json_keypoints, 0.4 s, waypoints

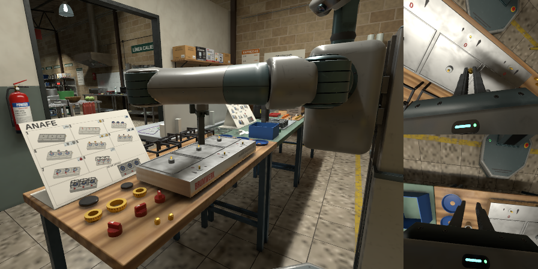R 399 -361 170, 0 0 -100, 4 100 0, 32. L 526 79 135, -1 1 -100, -69 72 1, 13. Base. Camera 8 813 375, 56 -80 -23, -82 -57 -3
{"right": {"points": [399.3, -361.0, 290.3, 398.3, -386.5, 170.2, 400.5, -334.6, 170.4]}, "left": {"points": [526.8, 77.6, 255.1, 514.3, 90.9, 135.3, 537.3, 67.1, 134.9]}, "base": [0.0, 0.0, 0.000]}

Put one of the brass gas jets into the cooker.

{"right": {"points": [399.2, -361.2, 290.3, 398.3, -386.7, 170.2, 400.5, -334.7, 170.4]}, "left": {"points": [566.9, -90.7, 271.7, 559.9, -83.2, 151.7, 573.8, -97.6, 151.7]}}
